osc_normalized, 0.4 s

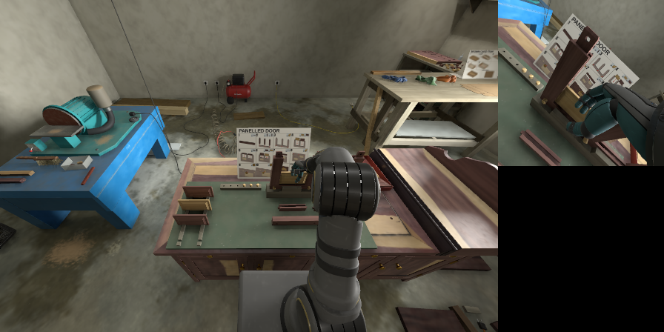R 533 -48 224, -6 13 -99, 100 8 -5, 28, tips 13 19 105, 20 60 105, 4 59 104. Base. Head 0 45. Camera 21 158 806, 71 0 -71, 0 -100 0

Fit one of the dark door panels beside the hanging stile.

[-0.188, 0.642, -0.092, -0.043, 0.113, 0.036, 0.26, 0.000, 0.000, 0.000, 0.000, 0.000, 0.000, 0.000, 0.000, 0.000, 0.000, 0.000, 0.000, 0.000, 0.000]
